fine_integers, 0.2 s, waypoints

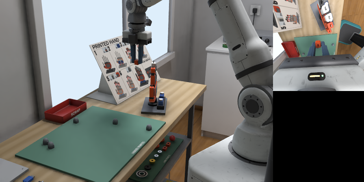R 633 -9 239, -1 0 -100, -92 -39 1, 20. Base. Camera -359 812 600, 72 -59 -36, -64 -77 0
63254,-865,23881,26158,-17343,-154,1959,0,0,0

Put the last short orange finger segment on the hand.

64331,-5964,24816,27631,-14860,-74,0,11,0,2
